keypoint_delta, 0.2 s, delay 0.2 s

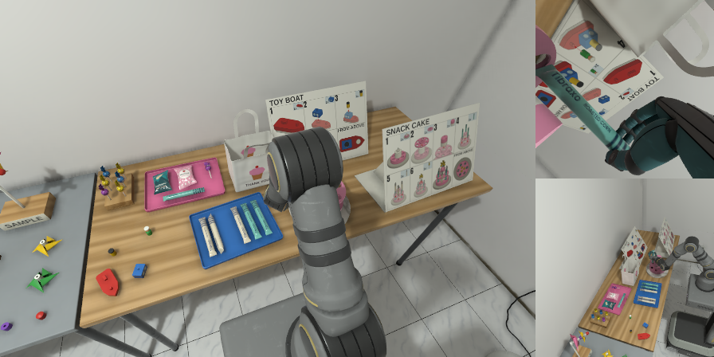R 141 539 586, 88 0 48, -48 3 88, 16, tips 13 24 105, 18 53 105, 4 53 106. Base. Camera 775, 0 75 66, 100 0 0

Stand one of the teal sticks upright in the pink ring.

R500509501494501513508500488t500505499i500498499m500498499 B500500500
